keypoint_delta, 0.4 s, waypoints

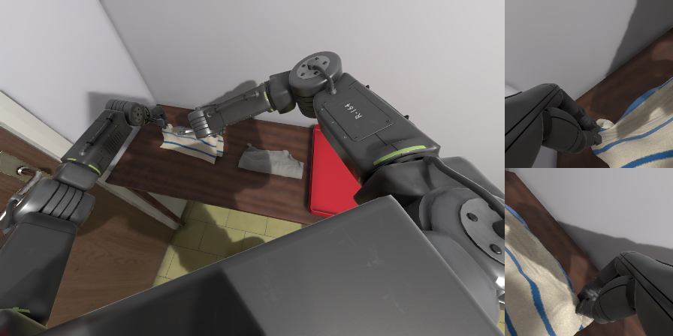R -142 540 463, 0 100 8, 0 -8 100, 0, tips 12 32 105, 17 42 105, 4 44 106, -11 39 102, -23 40 92. L -338 539 503, -1 100 8, -4 8 -100, 0, tips 13 -34 105, 18 -41 105, 4 -37 104, -11 -38 102, -24 -40 92. Base. Camera 631, 0 87 50, 100 0 0

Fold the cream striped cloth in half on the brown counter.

R493475467502498531503493530t504528487i499485493m500491495r500500500l500500500 L494475472502499526504493534t504475488i498514494m500503498r500499500l500499500 B500500500
